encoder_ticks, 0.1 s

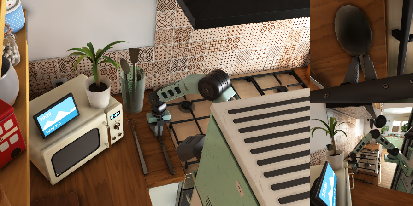R joints -30 48 7 89 1 51 34, 650 201 14, -18 0 -98, 0 -100 0, 14. Torso joints 719. Camera -423 565 1355, 68 -21 -71, -26 -97 4
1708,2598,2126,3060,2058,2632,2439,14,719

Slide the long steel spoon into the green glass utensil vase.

1708,2598,2126,3062,2058,2630,2439,0,719
